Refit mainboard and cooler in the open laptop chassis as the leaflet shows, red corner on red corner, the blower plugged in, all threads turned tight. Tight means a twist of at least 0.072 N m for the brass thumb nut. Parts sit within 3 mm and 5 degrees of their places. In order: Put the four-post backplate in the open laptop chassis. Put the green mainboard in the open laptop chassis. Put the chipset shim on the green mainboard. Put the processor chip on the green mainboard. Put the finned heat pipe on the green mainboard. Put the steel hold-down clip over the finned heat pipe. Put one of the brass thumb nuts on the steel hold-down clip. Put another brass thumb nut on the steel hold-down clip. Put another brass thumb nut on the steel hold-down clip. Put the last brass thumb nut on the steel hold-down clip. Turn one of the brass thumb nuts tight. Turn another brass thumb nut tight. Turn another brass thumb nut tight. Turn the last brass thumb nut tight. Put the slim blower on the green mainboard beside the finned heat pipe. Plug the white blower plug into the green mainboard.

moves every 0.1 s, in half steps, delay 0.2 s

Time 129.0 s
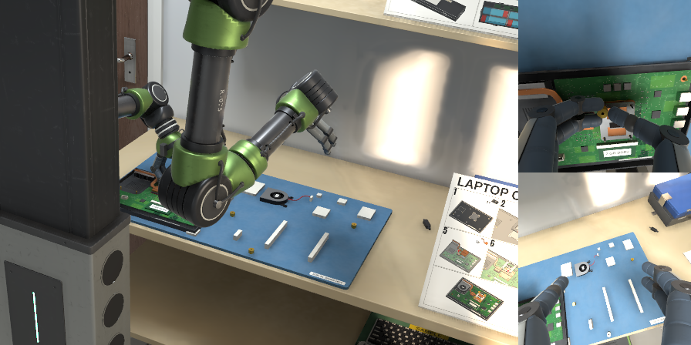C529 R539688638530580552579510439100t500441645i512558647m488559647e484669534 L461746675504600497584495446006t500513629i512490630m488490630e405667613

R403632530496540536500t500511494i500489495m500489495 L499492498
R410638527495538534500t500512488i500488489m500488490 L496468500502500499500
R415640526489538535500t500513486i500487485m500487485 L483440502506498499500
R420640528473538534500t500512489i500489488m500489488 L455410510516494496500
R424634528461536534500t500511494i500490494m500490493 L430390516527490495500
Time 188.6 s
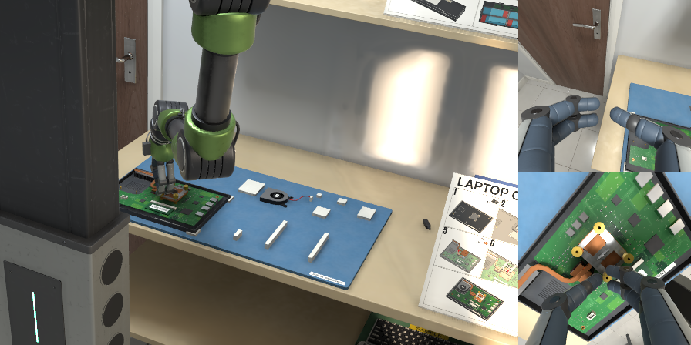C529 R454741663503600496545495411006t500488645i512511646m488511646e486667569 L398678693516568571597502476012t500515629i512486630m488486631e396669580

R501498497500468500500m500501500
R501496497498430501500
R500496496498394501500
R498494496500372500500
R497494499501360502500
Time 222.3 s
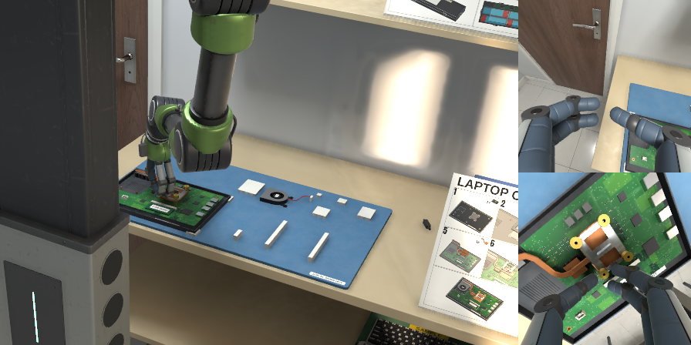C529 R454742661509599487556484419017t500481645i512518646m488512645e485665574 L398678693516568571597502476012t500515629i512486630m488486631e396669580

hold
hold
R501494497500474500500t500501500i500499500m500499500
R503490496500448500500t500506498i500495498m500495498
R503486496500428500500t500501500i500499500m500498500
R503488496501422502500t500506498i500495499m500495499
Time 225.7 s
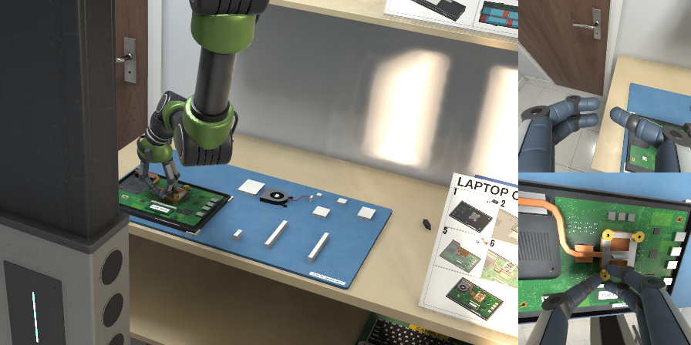C529 R454742661515599496595484473002t500489645i512512647m488504645e485664578 L398678693516568571597502476012t500515629i512486630m488486631e396669580

R502498499500556500500i500476488m500491495
R502498499500562500500
R502498499500564500500
R504498498500564500500
R504498498502564499500
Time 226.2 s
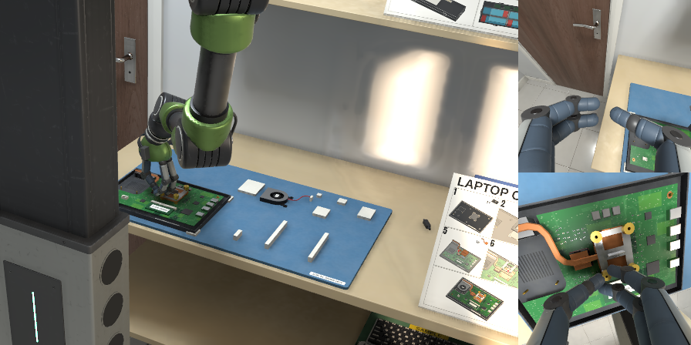C529 R454742662513599491581484444000t500492644i512512647m488497641e485664576 L397678693516568571597502476012t500515629i512486630m488486631e396669580

R504498498502560499500
R504498498502544499500
hold
R503498496
hold
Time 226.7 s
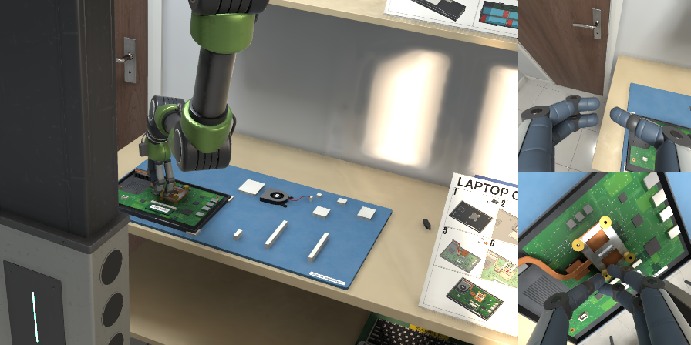C529 R454742662508599487553484417000t500492644i512512647m488497641e484665574 L397678693516569571597502476012t500515629i512486630m488486631e396669580

R503498496500502500500
hold
R504498495500500500500t500512495i500487495m500496498
R503498494500498500500t500499500i500499500m500499500
R503498494500494500500t500498500i500501500m500501500
R502498495500490500500t500498500i500503500m500503500
R500498496500488500500t500498499i500504499m500504500
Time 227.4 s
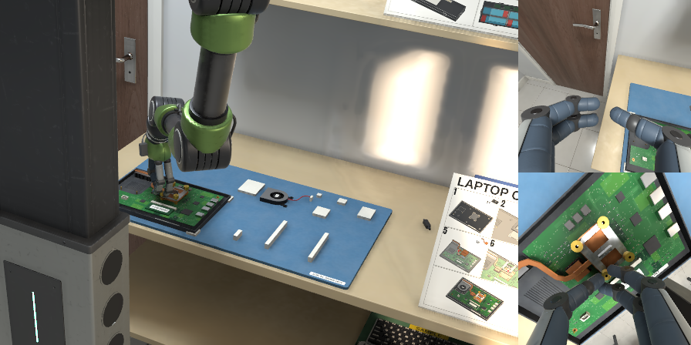C529 R454742662508599487552484416000t500491645i512512647m488498642e484665574 L398678693516568571597502476012t500515629i512486630m488486631e396669580

R500498496t500495500i500506500m500511502
Rt500493500m500514503
Rt500493501i500501500m500513504
R500498496t500497501m500509503
Rm500506502
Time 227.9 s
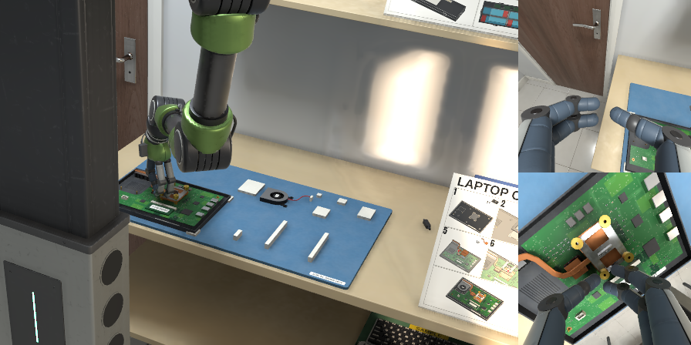C529 R454742661509599487557484419011t500484645i512518647m488507643e485665574 L398678693516568571597502476012t500515629i512486630m488486631e396669580

hold
hold
R502494499500480500500t500501500i500499500
R501490502500458500500t500504499i500497499m500498500
R503488501500442500500t500501500i500499500m500501501
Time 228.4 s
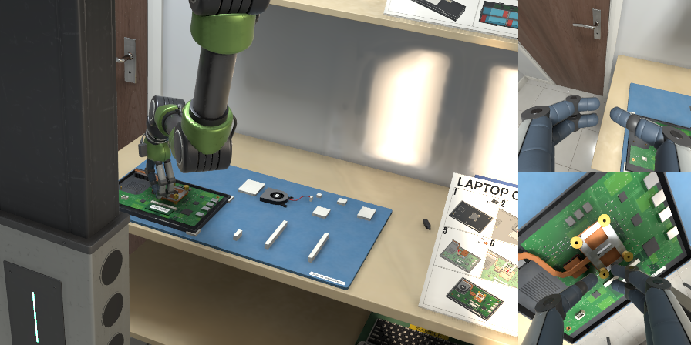C529 R453742661509599487557484419018t500481646i512517647m488516646e485665574 L398678693516568571597502476012t500515629i512486630m488486631e396669580

R502488499501438502500t500504498i500497499m500497499
R503490496501438502500t500500501i500499500m500499500
R501492497501440502500t500499500m500499500
R501496497500458500500t500499501
Ri500501500
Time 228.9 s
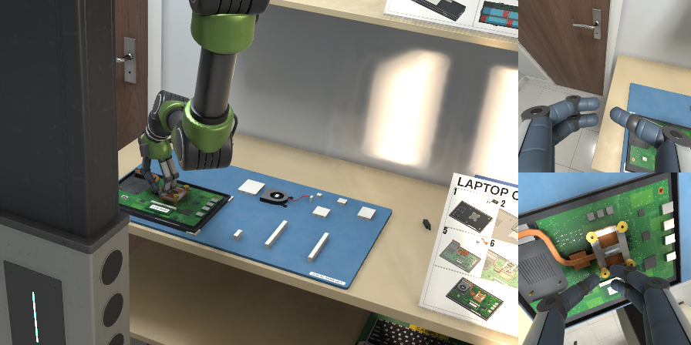C529 R454740661513599491582484445013t500485645i512515646m488515646e485665575 L398678693516568571597502476012t500515629i512486630m488486631e396669580

R501500497500492500500
hold
hold
hold
R504502495
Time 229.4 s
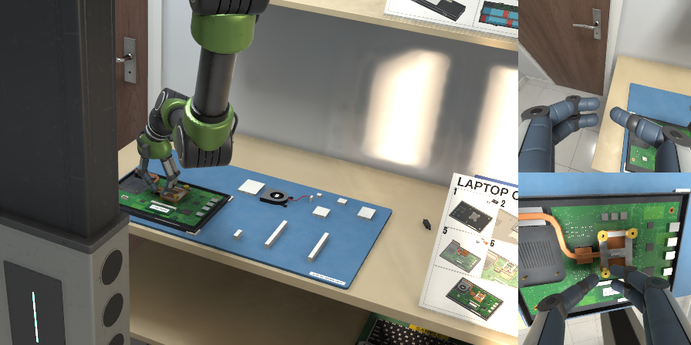C529 R454740661514599494591484461015t500484646i512516646m488515647e485664576 L398678693516568571597502476012t500515629i512486630m488486631e396669580

R506506495
R505510493
R502510495
hold
hold
R502500499
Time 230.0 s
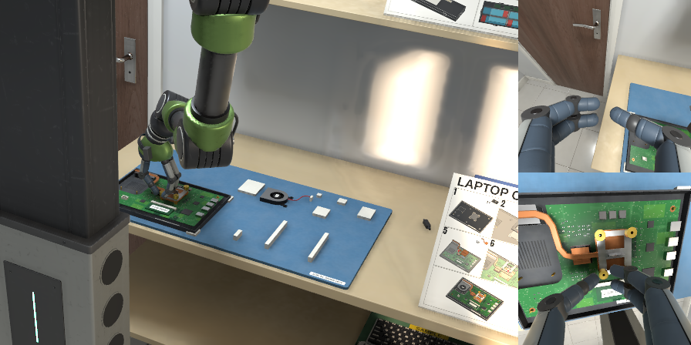C529 R455742661514599494591484461015t500484646i512516646m488515647e485664576 L398678693516568571597502476012t500515629i512486630m488486631e396669580

R502500499
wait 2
R499498498t500505500i500497500m500496500
Ri500496500m500495500
Rt500505500i500496500m500495500
Rt500500499i500496500m500495500
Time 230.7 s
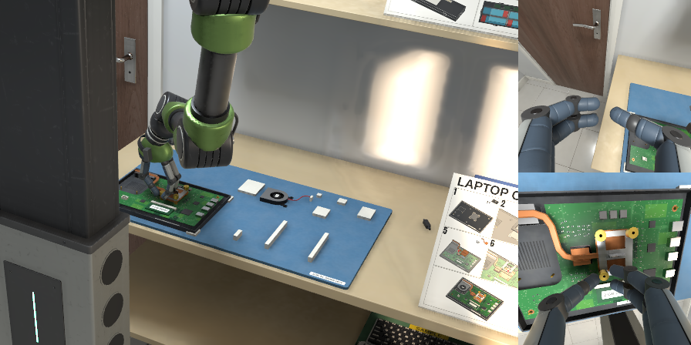C529 R455742661514599494591484461012t500485646i512515646m488514647e485664576 L398678693516568571597502476012t500515629i512486630m488486631e396669580

R501500497i500501500m500495500
R501500497500502500500m500495500
R501500497500504500500t500501500i500499500m500499500
R499498498500510500500t500511496i500491497m500494497
R499498498500528500500t500521490i500483493m500487492
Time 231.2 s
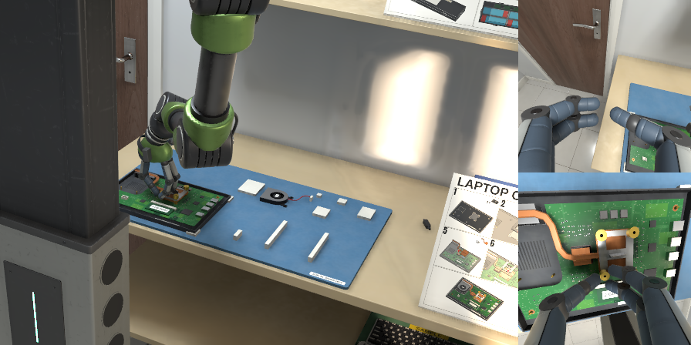C529 R454742661514599494591484461007t500486645i512514647m488507647e485664576 L398678693516568571597502476012t500515629i512486630m488486631e396669580

R501498497500498500500t500526486i500479490m500482490
Rt500523487i500479490m500487493
Ri500478489
hold
Ri500478489
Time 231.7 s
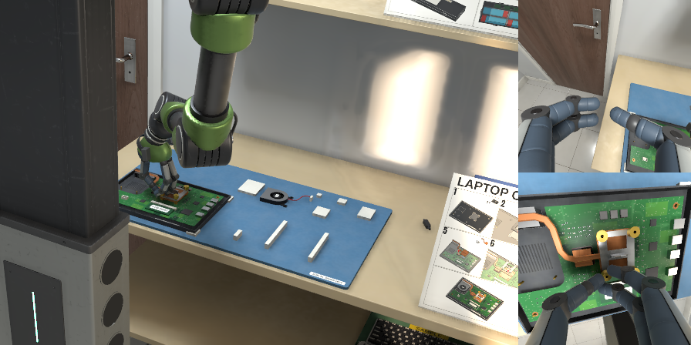C529 R454743661514599493590484459000t500491643i512512646m488497641e485664577 L397678693516569571597502476012t500515629i512486630m488486631e396669580

R501498497
hold
hold
hold
hold
R503498492500498500500t500514493i500485494m500495497
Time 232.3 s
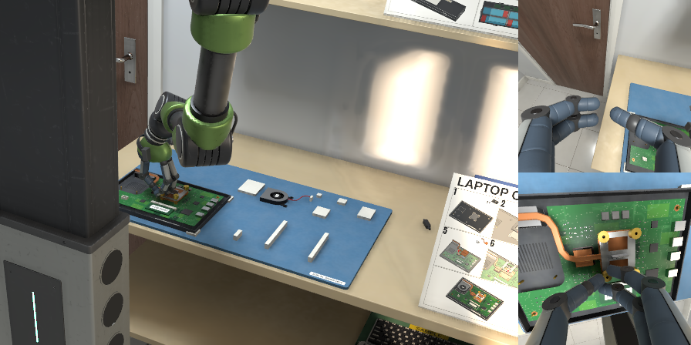C529 R454743662514599494590484460000t500492643i512511646m488497641e485664577 L398678693516569571597502476012t500515629i512486630m488486631e396669580

R504496491500494500500t500503499i500496499m500499500
R505496488500490500500t500499500i500501500m500501500
R504498487500488500500t500497500i500502500m500503500
R504498487500490500500t500497499i500504499m500504500
R502498487t500497499i500505499m500508501
Rt500495501i500505500m500513503
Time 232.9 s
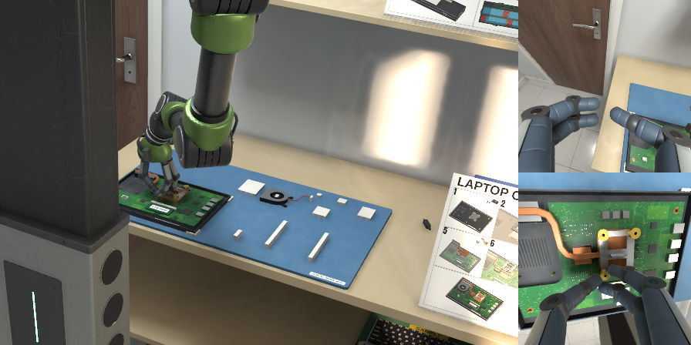C529 R454742660515599495592484465002t500487644i512514647m488499642e485664576 L398678693516568571597502476012t500515629i512486630m488486631e396669580

R502498495t500495502i500502501m500513504
Rt500497502m500511504
Rm500507502
Rm500504501
hold
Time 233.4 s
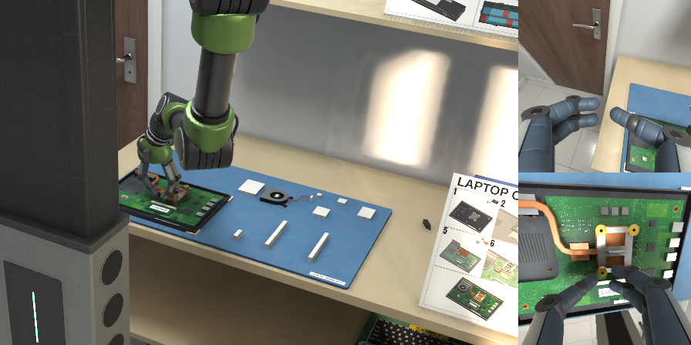C529 R455742659515599495593484466017t500482645i512518647m488514646e485665575 L398678693516568571597502476012t500515629i512486630m488486631e396669580

hold
R498498501500494500500i500499500
R498500505500490500500
R498500505500490500500
hold
hold
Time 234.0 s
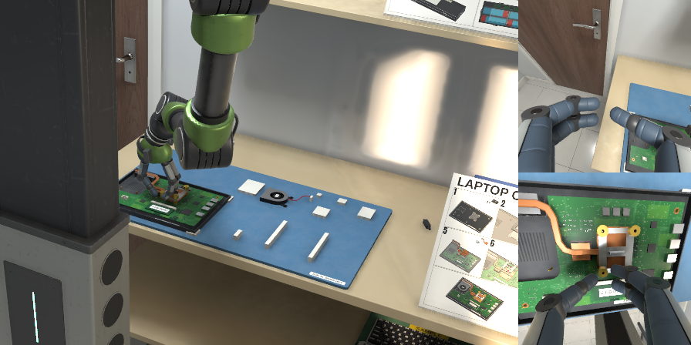C529 R454742660515599495594484469017t500482646i512517647m488516646e485664576 L398678693516568571597502476012t500515629i512486630m488486631e396669580

R501498497
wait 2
Rt500505500i500494500m500496500
R504498498
Rt500505500i500494500m500496500
Rt500505500i500499499m500496500
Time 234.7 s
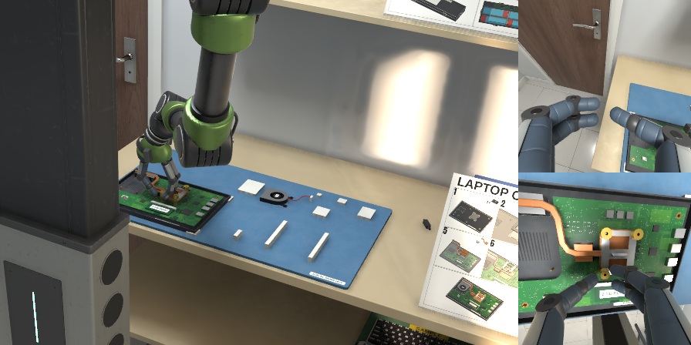C529 R454742660515599495594484471016t500483646i512516647m488516646e485664577 L398678693516568571597502476012t500515629i512486630m488486631e396669580

R501500497t500501500m500496500
Rm500496500
R501500497501504502500m500495500
R501498497501510502500m500495500
R499498498500526500500m500495500
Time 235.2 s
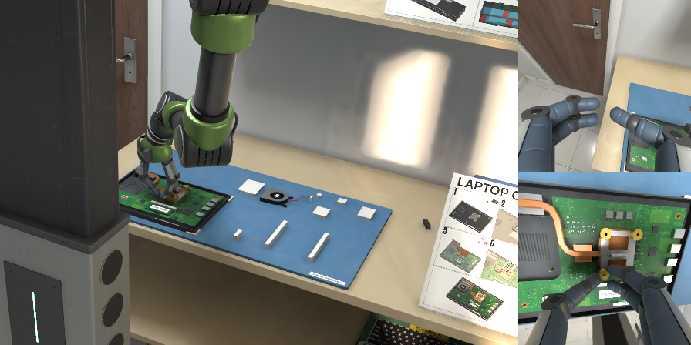C529 R454742660515599495594484471008t500487646i512513647m488510646e485664577 L398678693516568571597502476012t500515629i512486630m488486631e396669580

R500498500502542499500t500510496i500493498m500495498
R498498501502554499500t500517492i500488495m500491495
R498498501500558500500t500513494i500490496m500495496
R501498502500558500500t500513494i500489495m500495497
R503498501500556500500t500514494i500486495m500495498
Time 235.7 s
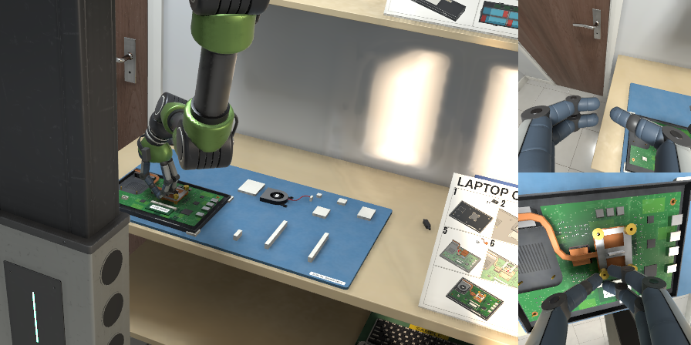C529 R454742660514599493586485452001t500489645i512512646m488502645e485665575 L398678693516568571597502476012t500515629i512486630m488486631e396669580

R502498499502540499500t500516492i500484493m500494497
Rt500519490i500482492m500492496
Rt500521489i500481491m500491495
R503498496500502500500t500523487i500479490m500490494
Rm500490494
